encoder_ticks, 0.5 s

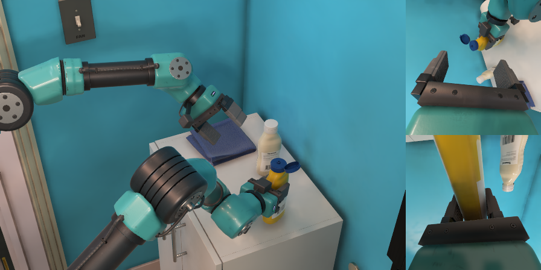R joints 7 40 106 0 -45 -21, 763 -370 128, 98 -5 -21, 5 100 -1, 43. L joints -37 54 55 23 48 35, 695 -258 317, 16 -75 -64, -14 63 -77, 94. Camera -255 -881 1261, 62 45 -65, 58 -81 -1
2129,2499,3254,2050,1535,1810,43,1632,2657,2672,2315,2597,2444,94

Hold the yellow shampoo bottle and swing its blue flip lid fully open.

2146,2572,3038,2321,1576,1637,35,1632,2655,2674,2314,2599,2444,94
